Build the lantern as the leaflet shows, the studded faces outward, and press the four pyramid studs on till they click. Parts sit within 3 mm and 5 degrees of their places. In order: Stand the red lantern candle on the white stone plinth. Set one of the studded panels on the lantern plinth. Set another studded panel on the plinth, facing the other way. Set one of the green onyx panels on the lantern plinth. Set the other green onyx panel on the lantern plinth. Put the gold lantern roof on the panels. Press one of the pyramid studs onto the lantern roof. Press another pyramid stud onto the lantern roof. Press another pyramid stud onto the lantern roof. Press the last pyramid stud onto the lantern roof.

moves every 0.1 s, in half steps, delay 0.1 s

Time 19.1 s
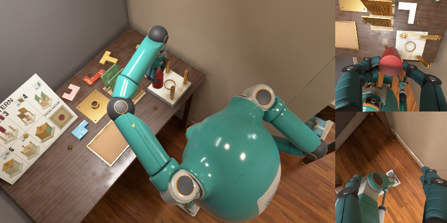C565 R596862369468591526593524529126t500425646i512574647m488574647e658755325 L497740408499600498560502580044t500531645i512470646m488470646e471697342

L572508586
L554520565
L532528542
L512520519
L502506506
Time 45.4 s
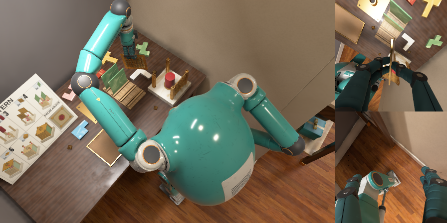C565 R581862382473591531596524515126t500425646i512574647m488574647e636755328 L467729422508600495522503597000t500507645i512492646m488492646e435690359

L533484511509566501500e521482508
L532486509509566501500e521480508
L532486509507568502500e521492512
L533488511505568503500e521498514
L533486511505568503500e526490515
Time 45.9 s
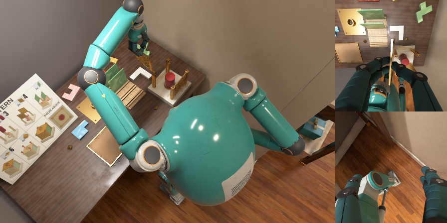C565 R581862382473591531596524515126t500425646i512574647m488574647e635755328 L475726425503600499576498565000t500507645i512492646m488492646e441687362

L533486511506568504500e526484509
L533486511506568504500e525484507
L533488511504566505500e527490512
L531486511504566505500e526496515
L533486511504568505500e525496513
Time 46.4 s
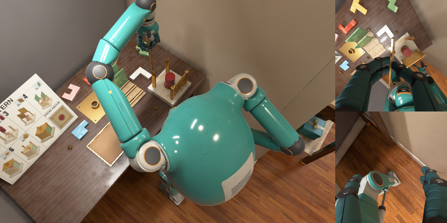C565 R581862382473591531596524515126t500425646i512574647m488574647e635755328 L484723428499600502600501507000t500507645i512492646m488492646e449685366

L532490509502568506500e530484509
L532496509502566506500e527484506
L530522509502562506500
L525552507500554506500
L514560504499532504500
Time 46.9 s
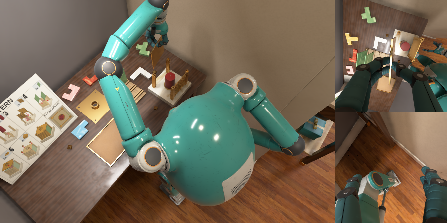C565 R581862382473591531596524515126t500425646i512574647m488574647e635755328 L493725430495600506585507449000t500507645i512492646m488492646e454685369

L504552501501512502500
L500530500
hold
hold
L506506511t500474484i500523487m500522488
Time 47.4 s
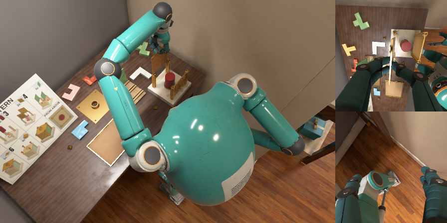C565 R581862382473591531596524515126t500425646i512574647m488574647e635755328 L494734431494600506580508440000t500507645i512492646m488492646e452689370

L511514520498498501500
L509522516
L504520507
L501512502
hold
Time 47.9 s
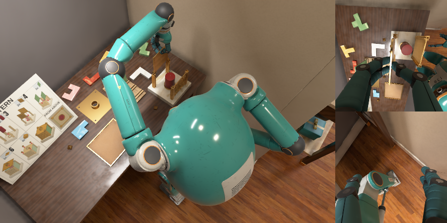C565 R581862382473591531596524515126t500425646i512574647m488574647e635755328 L495738434494600505580508441000t500507645i512493646m488492646e455691372

hold
hold
L499502498
L499506498501498502500
L500508500
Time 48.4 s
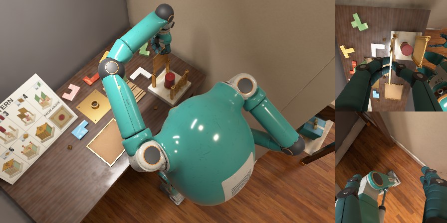C565 R581862382473591531596524515126t500425646i512574647m488574647e635755328 L495739434494600506581509441000t500507645i512493646m488492646e454692372

L502506499
L502508499
L500508500
L500496500
hold
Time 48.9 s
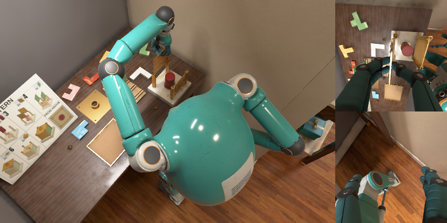C565 R581862382473591531596524515126t500425646i512574647m488574647e635755328 L495741434493600506581509442000t500507645i512493646m488492646e454692372

hold
hold
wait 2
L500500500
L500504500
L500508500
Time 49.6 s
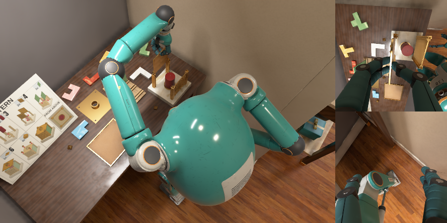C565 R581862382473591531596524515126t500425646i512574647m488574647e635755328 L495741434493600506581509442000t500507645i512493646m488492646e454692372

hold
hold
hold
L502516499
L502536499503502501500
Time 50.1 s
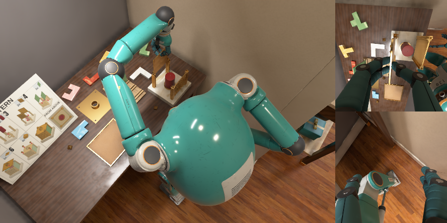C565 R581862382473591531596524515126t500425646i512574647m488574647e635755328 L496743434493600506581509442000t500507645i512493646m488492646e454693373

L502552499503502503500
L502556499503500503500
L502564499
L502566499
L500562500
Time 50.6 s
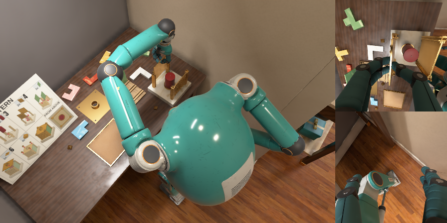C565 R581862382473591531596524515126t500425646i512574647m488574647e635755328 L496759434491599507580511441000t500507645i512493646m488492646e451701374

L500554500
L500538500
L501526502
L501512502
hold
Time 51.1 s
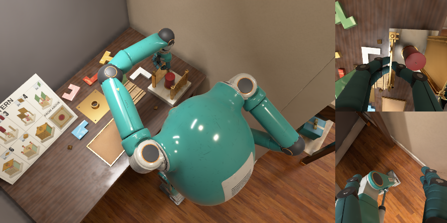C565 R581862382473591531596524515126t500425646i512574647m488574647e635755328 L496769434491599507580511441000t500507645i512493646m488492646e450706375

hold
L500500500
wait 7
Lt500481490i500517492m500516492
Lt500494498i500505498m500505498
Lt500501500i500499500m500499500
Lt500502500i500498500m500498500
Lt500503500i500497500m500497500
Lt500504500i500496500m500496500
Lt500507500i500494500m500494500
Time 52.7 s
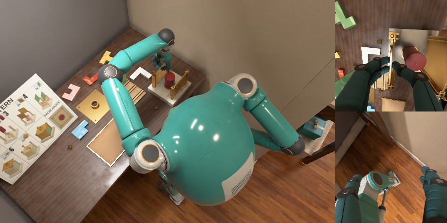C565 R581862382473591531596524515126t500425646i512574647m488574647e635755328 L496769434491599508580511441004t500510645i512489647m488489646e450706375

Lm500496500
hold
hold
L500496500m500499500
L500478500
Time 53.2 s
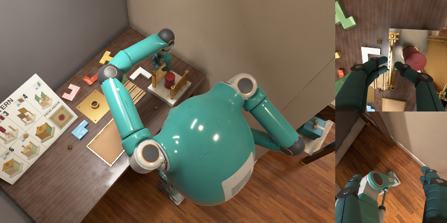C565 R581862382473591531596524515126t500425646i512574647m488574647e635755328 L496769433491599507580511441015t500517645i512484647m488485646e450706375

L496458499
L476440497
L451438492497500497500t500505500i500495500m500495500
L420462486496502495500
L398490482496502493500
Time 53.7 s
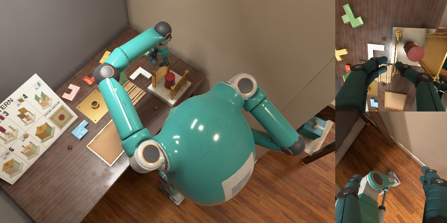C565 R581862382473591531596524515126t500425646i512574647m488574647e636755328 L489756432493600507580510441020t500519645i512482647m488482646e444700370

L389506481496502493500
L391512480496502493500
L393518480494502496500
L393522480494500496500
L397524480496500495500
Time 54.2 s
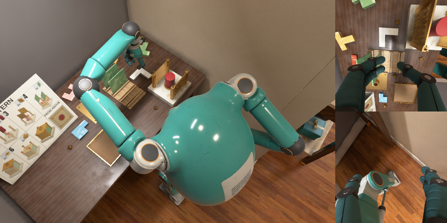C565 R581862382473591531596524515126t500425646i512574647m488574647e636755328 L459759427499600502579503439025t500522645i512479647m488479646e427706358

L407522484496502495500
L429514487496502495500
L453510492
L478504497
L494502500
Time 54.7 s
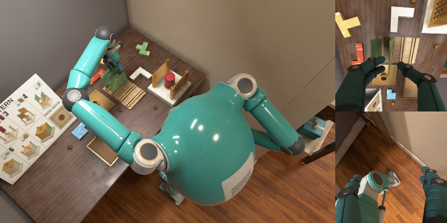C565 R581862382473591531596524515126t500425646i512574647m488574647e636755328 L440763423503600500579497439025t500522645i512479647m488479646e421710351

hold
hold
hold
L502502499i500501500
L502514499t500495500i500505500m500504500
L499528498
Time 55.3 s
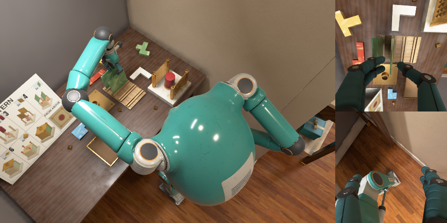C565 R581862382473591531596524515126t500425646i512574647m488574647e635755328 L439765423502600500579498439024t500521645i512480647m488480646e421710351

L499536498i500505500m500504500e497508499
L501534497t500498499i500503499m500501500e498508501
L501530497t500492497i500507497m500506498
L501528497t500498500i500502500m500501500
L500516500t500495499i500504499m500504499
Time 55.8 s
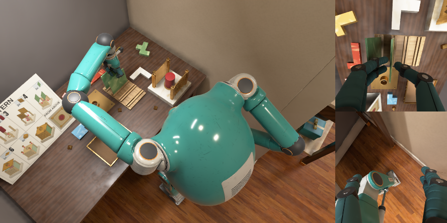C565 R581862382473591531596524515126t500425646i512574647m488574647e635755328 L440773423503600500579498439009t500513644i512488645m488486645e420713351

Lt500492497i500507498m500506498
Lt500503501i500498501m500500501
hold
Lt500506503i500496502m500500502
Lm500503501
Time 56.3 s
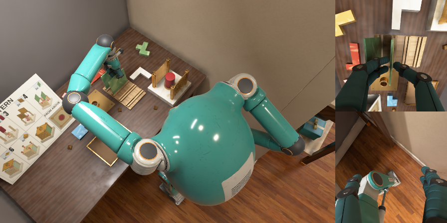C565 R581862382473591531596524515126t500425646i512574647m488574647e635755328 L440774423502600500579498439011t500515645i512487647m488486646e420714351

L500500500498500501500m500505500
Lm500505500
Lm500506500
Lm500505500
Lt500493497i500506498m500504498
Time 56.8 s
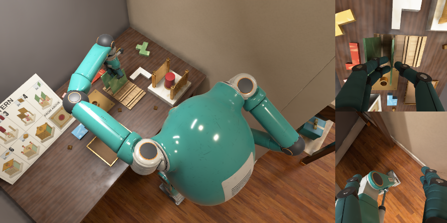C565 R581862382473591531596524515126t500425646i512574647m488574647e635755328 L440774423502600499579498439009t500516646i512486647m488494647e420714352

Lt500481491i500515494m500511493
Lt500495500i500505500m500501500
Lt500503502i500502502m500499501
Lt500495498i500502500m500506498
L500500500t500483491i500512494m500515492
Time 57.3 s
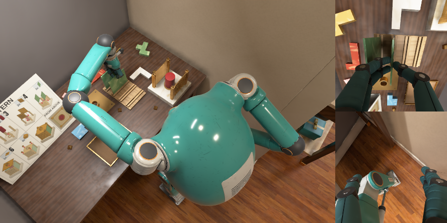C565 R581862382473591531596524515126t500425646i512574647m488574647e635755328 L440774423502600499579498439002t500512645i512493647m488493647e420714352

Lt500473483i500519488m500522487
Li500517490
L500496500t500474484i500518490m500522488
L498478501
L497454503t500475485m500523488
L499430504
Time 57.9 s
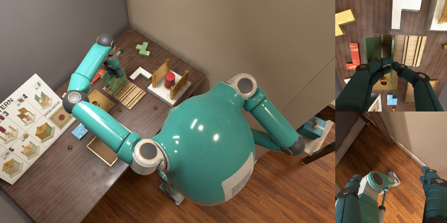C565 R581862382473591531596524515126t500425646i512574647m488574647e635755328 L439771423502600499579498439000t500509644i512494645m488495646e421711352

L503414503
L507400502
L509400501
L509418501
L506446500i500517491
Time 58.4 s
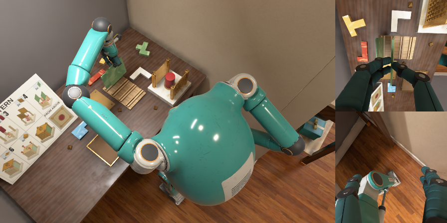C565 R581862382473591531596524515126t500425646i512574647m488574647e635755328 L441747424502600499579498439000t500509644i512494645m488495646e425700353

L503472501
hold
L500500500
hold
L504498499500498500500
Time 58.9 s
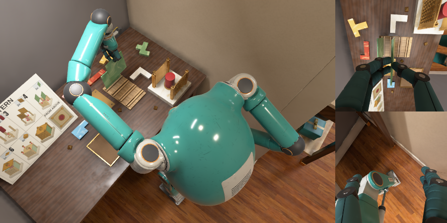C565 R581862382473591531596524515126t500425646i512574647m488574647e635755328 L441742424502600499579498439000t500509644i512494645m488495646e426699353

L520486502500488500500
L542474507499476503500
L575462512497458505500
L601458514497442505500i500516492m500523486
L614460516497434505500e564456536
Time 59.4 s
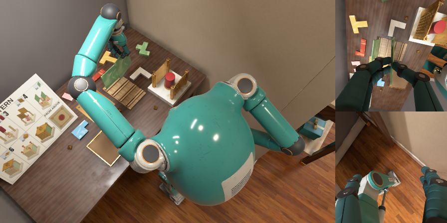C565 R581862382473591531596524515126t500425646i512574647m488574647e635755328 L456734426500600498594499465000t500509644i512494645m488495646e433693358

L614466516497432505500
L615470518499430504500
L617472517500430506500
L616472515500432506500
L616474515500432506500
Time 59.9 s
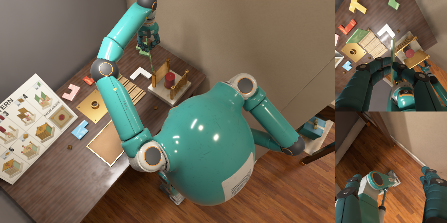C565 R581862382473591531596524515126t500425646i512574647m488574647e635755328 L488726430497600496596504528000t500509644i512494645m488495646e456683368

L615476518500430506500
L612482516502432508500
L604512515502440508500
L586544512502450506500
L549558508501468502500
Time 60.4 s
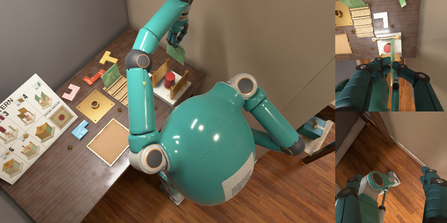C565 R581862382473591531596524515126t500425646i512574647m488574647e635755328 L517727434494600494564509576000t500509644i512494645m488495646e482683375

L515550501502488499500
L500530500
hold
L500500500
hold
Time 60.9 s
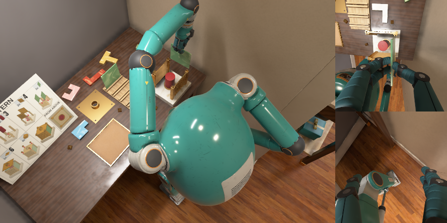C565 R581862382473591531596524515126t500425646i512574647m488574647e635755328 L519734434494600495560508580000t500509644i512494645m488495646e481685376

L498500501
L489506506500504500500
L484514509500508500500
L488520508499508498500t500474484i500516493m500523486
L495520504
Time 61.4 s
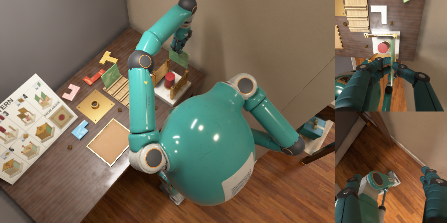C565 R581862382473591531596524515126t500425646i512574647m488574647e635755328 L517737436495600495563508577000t500509644i512494645m488495646e480687377

L498512501
hold
hold
L500500500
L500502500
L500506500
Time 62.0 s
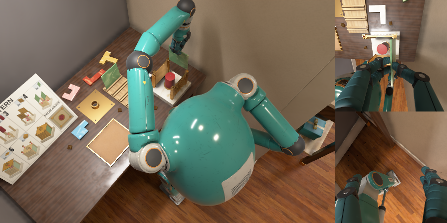C565 R581862382473591531596524515126t500425646i512574647m488574647e635755328 L516739436495600495564507577000t500509643i512493646m488495646e479688377

L500508500
L500508500
L500508500
L502508499
L502498499
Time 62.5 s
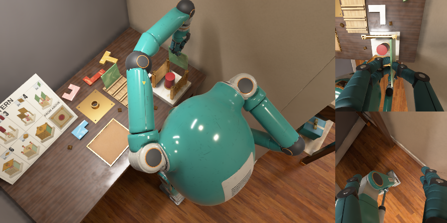C565 R581862382473591531596524515126t500425646i512574647m488574647e635755328 L516741436495600495563507577000t500509643i512493646m488495645e478688378

hold
hold
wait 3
L502502499
L502506499
L500508500
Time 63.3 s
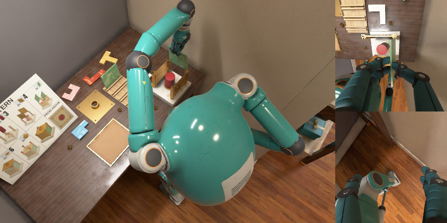C565 R581862382473591531596524515126t500425646i512574647m488574647e635755328 L516740436495600495564507577000t500509643i512493646m488495645e478688378

L500498500
hold
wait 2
L500500500
hold
L502492499
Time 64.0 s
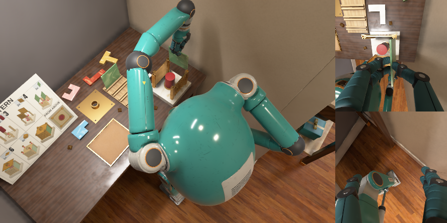C565 R581862382473591531596524515126t500425646i512574647m488574647e635755328 L516740436495600495564507577000t500509643i512493646m488495646e478688378

L502478499498500501500
L506470498
L515472495497502503500
L517482495495502504500
L511492496497500503500
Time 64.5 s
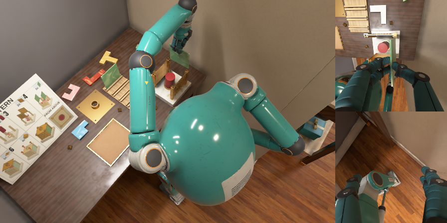C565 R581862382473591531596524515126t500425646i512574647m488574647e635755328 L518735435493600493564510576000t500509643i512493646m488495646e484687377

hold
hold
hold
hold
L491506505503504501500
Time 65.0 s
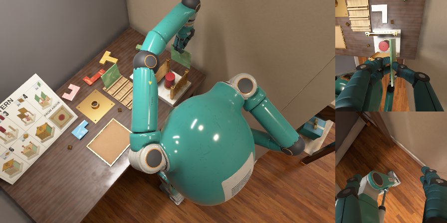C565 R581862382473591531596524515126t500425646i512574647m488574647e635755328 L519734435492599492564511576000t500509643i512493646m488495646e485687377

L484514509503506503500
L485520507503504503500
L492520502
L498512501
hold
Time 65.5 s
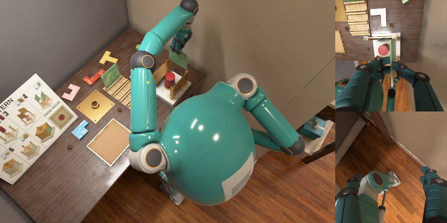C565 R581862382473591531596524515126t500425646i512574647m488574647e635755328 L516739436490599494566511574000t500509643i512493646m488495646e482688378

L500500500500502500500
hold
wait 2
L500502500
L500504500501498502500
L500506500
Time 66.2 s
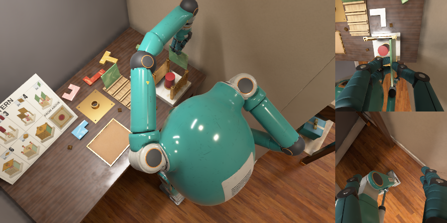C565 R581862382473591531596524515126t500425646i512574647m488574647e635755328 L516739436490599494566511574000t500509643i512493646m488495646e482688378

L500508500
L500508500
L500508500
hold
hold
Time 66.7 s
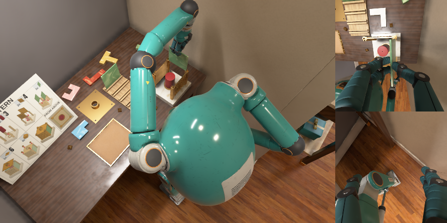C565 R581862382473591531596524515126t500425646i512574647m488574647e635755328 L517741436489599494566511574000t500509643i512493646m488495646e482689378

hold
L501516502
L501536504498502501500
L503552503496502501500
L503558503
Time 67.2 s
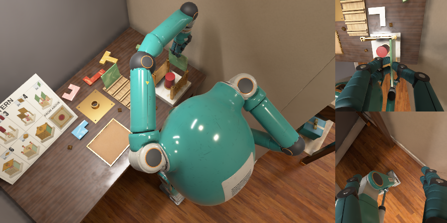C565 R581862382473591531596524515126t500425646i512574647m488574647e635755328 L517747437489599493566512574000t500509643i512493646m488495645e482692380

L503564501
L500566500
L500564500
L500556500
L500540500
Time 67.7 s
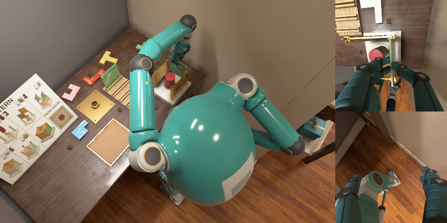C565 R581862382473591531596524515126t500425646i512574647m488574647e635755328 L517764437489599492566513574000t500509643i512493646m488495646e479700382

L500526500
L500512500
hold
L500500500
hold
Lt500480489i500513494m500518490
Lt500493497i500505498m500507497
Lt500501500i500499500m500499500
Lt500502500i500498500m500498500
